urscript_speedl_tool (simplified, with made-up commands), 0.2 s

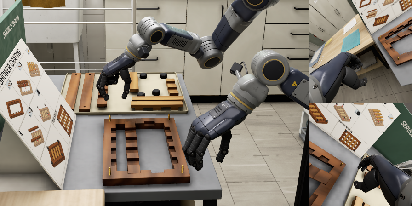R -115 586 1373, 0 100 0, -100 0 -8, 41, tips 15 19 124, 24 75 125, 6 75 125, -10 40 65, -22 39 59. L 124 520 881, 0 100 0, 98 0 22, 41, tips 15 -19 124, 21 -75 125, 4 -75 125, -12 -75 122, -27 -78 109. Base. Camera 1545, 1 41 91, 100 -2 0

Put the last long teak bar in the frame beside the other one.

right: speedl(in_tool([-0.244, 0.050, 0.004, 0.00, 0.00, 0.00]), a=5)
right: rq_move(147)
right: set_thumb([0.000, 0.000, 0.000])
right: set_index([0.000, 0.000, 0.000])
right: set_middle([0.000, 0.000, 0.000])
right: set_ring([0.000, 0.000, 0.000])
right: set_little([0.000, 0.000, 0.000])
left: speedl(in_tool([0.000, 0.000, 0.000, 0.00, 0.00, 0.00]), a=5)
left: rq_move(146)
left: set_thumb([0.000, 0.000, 0.000])
left: set_index([0.000, 0.000, 0.000])
left: set_middle([0.000, 0.000, 0.000])
left: set_ring([0.000, 0.000, 0.000])
left: set_little([0.000, 0.000, 0.000])
set_base([0.000, 0.000, 0.00])
